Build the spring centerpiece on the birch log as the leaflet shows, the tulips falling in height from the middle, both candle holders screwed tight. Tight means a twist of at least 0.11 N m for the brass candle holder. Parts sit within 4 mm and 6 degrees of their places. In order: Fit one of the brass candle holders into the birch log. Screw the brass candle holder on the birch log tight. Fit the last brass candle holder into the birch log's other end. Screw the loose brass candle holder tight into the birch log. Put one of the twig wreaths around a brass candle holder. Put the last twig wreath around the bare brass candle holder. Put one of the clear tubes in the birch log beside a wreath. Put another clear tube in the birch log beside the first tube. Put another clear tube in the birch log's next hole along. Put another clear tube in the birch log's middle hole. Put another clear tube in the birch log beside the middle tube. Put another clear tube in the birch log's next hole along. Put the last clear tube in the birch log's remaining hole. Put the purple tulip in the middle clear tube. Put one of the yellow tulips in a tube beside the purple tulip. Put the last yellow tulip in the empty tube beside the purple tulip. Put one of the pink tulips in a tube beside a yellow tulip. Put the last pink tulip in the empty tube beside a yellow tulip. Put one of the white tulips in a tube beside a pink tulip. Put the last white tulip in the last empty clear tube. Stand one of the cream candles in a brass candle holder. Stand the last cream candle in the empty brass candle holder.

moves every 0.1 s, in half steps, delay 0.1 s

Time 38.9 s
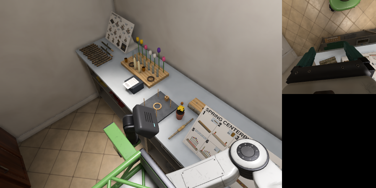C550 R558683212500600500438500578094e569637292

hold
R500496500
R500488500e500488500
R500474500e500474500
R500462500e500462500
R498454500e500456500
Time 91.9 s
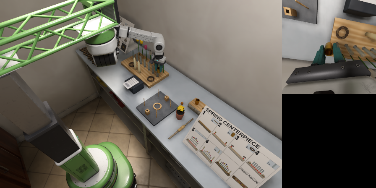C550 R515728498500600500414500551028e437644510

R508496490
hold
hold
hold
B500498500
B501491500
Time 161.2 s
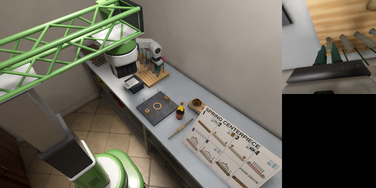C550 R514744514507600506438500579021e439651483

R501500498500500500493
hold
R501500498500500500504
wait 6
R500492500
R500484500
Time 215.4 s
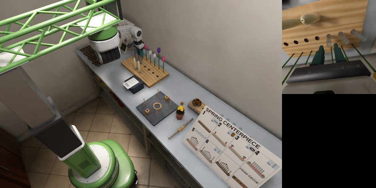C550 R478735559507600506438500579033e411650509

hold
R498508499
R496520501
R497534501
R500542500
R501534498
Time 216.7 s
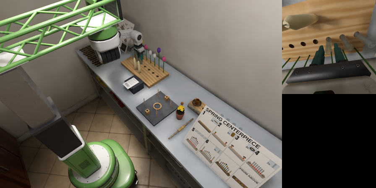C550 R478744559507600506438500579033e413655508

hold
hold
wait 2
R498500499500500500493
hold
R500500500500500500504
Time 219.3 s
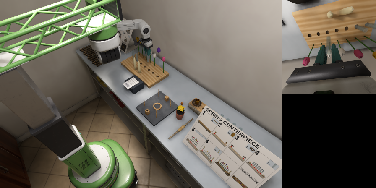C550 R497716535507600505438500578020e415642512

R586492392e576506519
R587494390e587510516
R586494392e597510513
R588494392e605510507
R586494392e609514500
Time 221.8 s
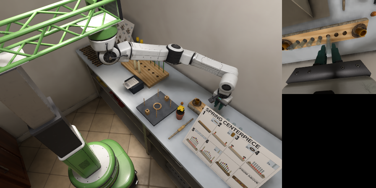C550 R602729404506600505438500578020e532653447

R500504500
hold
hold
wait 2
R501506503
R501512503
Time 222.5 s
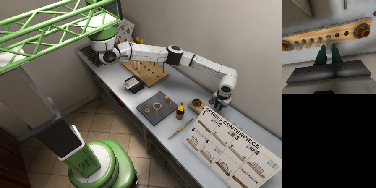C550 R603731404507600505438500579020e532654446

R500518500
R500518500
R500524500
R500528500
R500532500502498501500
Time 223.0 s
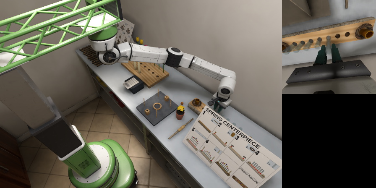C550 R603735404506600505438500579020e531657444

R500532500
R500528500
R499520502
hold
hold
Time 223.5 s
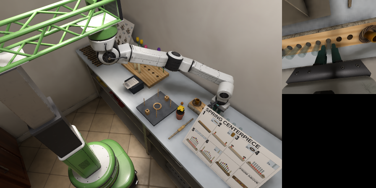C550 R603743404506600506438499578020e531660440

hold
hold
R500502500500500500510
R500502500500500500508
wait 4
R500494500
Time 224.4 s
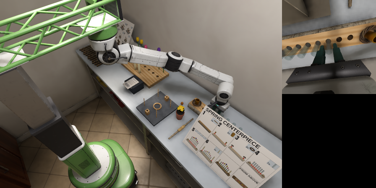C550 R603744404506600506437499578028e531660440

R500486500
R500474500
R500462500e504478518
R496448505500500500505e505472529
R490434511e500468544
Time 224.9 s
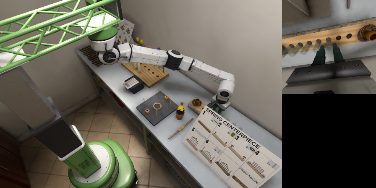C550 R603739404506600506438500578028e531658442

R476426528
R457426553
R439438577
R425454593e447486622
R418470601e433490621
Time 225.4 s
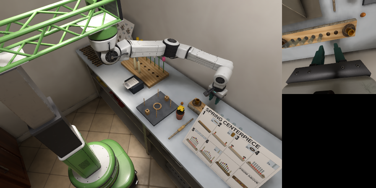C550 R595721415507600506438500578033e527651463

R414482606e419496617
R414492606e412500606
R412498608e407500596
R414500608e399500589
R414502608e393498581
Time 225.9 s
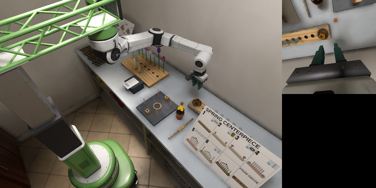C550 R572716442507600506438500578033e506650493

R414504608e388498570
R412504608e383496562
R414504606e379494555
R414502606e378494544
R414502606e381486534
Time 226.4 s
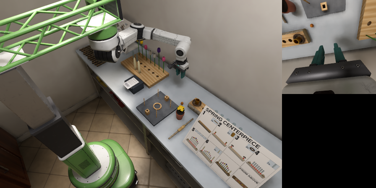C550 R551717468507600506438500578033e475649511

R414502606e380486526
R414502606500500500500e381486515
R413502604e384486508
R414502606e392486500
R414502606e397488493
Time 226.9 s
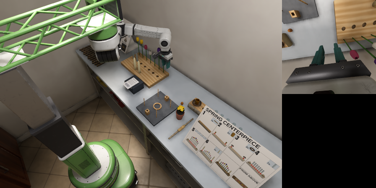C550 R529718497507600505438500578033e443646517

R414502606e407488488
R414504606e416488485
R414504606e425488484
R414502606
R415504605
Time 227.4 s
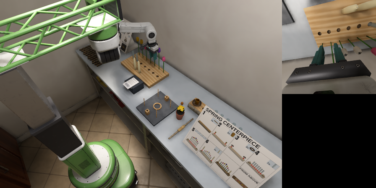C550 R506719525507600505438500578033e419643514

R415508605e459500484
R415514605e467504485
R415520605e480510489
R421532598e496520494
R431544589e506526496
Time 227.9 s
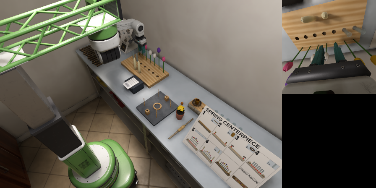C550 R481722556507600505438500578033e409644510

R449550565e513530498
R468548538e515528499
R488538517e511522497
R498522506e507514498
R502510501e503504499
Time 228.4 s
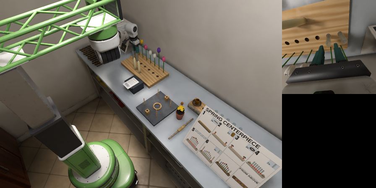C550 R468733571507600505438500578033e412651509

hold
hold
hold
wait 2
R499510497
R499520496500502500500
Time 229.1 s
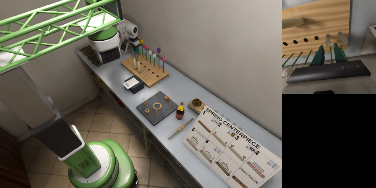C550 R469735571507600506438500578033e412651509

R499534496
R499542497
R501534498
R500516500
R500506500
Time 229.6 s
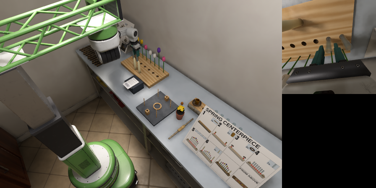C550 R468743571507600505438500579033e414656508

hold
hold
R500498500500500500482
hold
hold
hold
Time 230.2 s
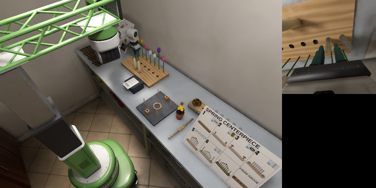C550 R468744571507600505438500579032e415657508

hold
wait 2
R501500498500500500493
hold
R500500500500500500504
hold
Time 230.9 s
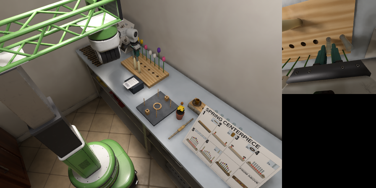C550 R469744571507600506438500579020e415657508

hold
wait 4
R500492500
R500482500
R498470499
R501462498
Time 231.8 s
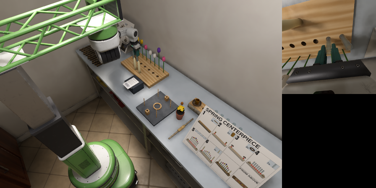C550 R469742571507600505438500579020e414656508

R504446493e484466505
R512430483e479456506
R530424461e476454503
R549428440e482458503
R566440421e496462507
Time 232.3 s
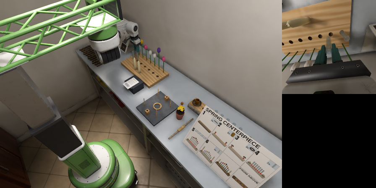C550 R472727567507600506438500579020e409647509

R576454405e506472508
R582468399e516486509
R583476397e529490514
R585486395e539492517
R585490395e551498519
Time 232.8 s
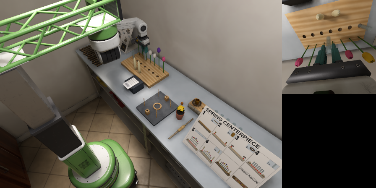C550 R491716542507600506438499579020e411640511

R583494395e561506518
R583494395e568506518
R585494395e578506518
R585496395e590508515
R585496395e600510510
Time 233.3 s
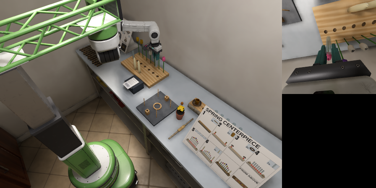C550 R514714515507600506438500579020e429641516

R583494395e602514504
R583494395498500499500e611512497
R583496397e615510490
R584494397e618508482
R583494397e621506473
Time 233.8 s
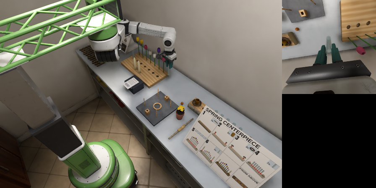C550 R534713489506600505438500579020e457643517

R583494395
R583496395
R583496395e615504445
R583494397
R584494397
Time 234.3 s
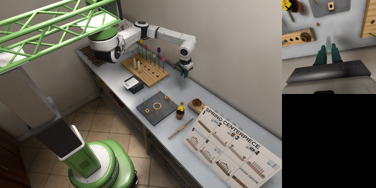C550 R556712462506600505438500579020e489646506

R583500397e603502418
R583506395e597498412
R583512397
R581524400
R578538406
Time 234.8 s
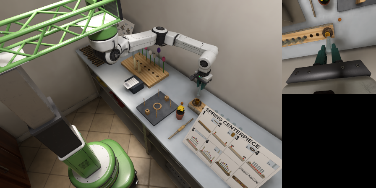C550 R581712431506600505438500578020e516646483

R564554422e551520403
R547564442e535524419
R528560467e515528448
R513550485e506524470
R505530497
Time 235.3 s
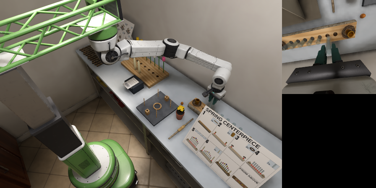C550 R596726412506600505438500578020e528652460

R502514501
hold
R499502502
hold
hold
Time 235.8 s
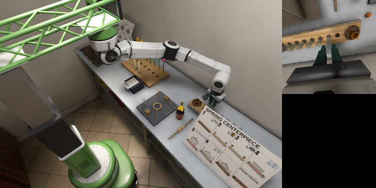C550 R596731412507600505438500579020e528654458

hold
R499506502
R499512502501500503500
R500518500
R500520500
R500524500
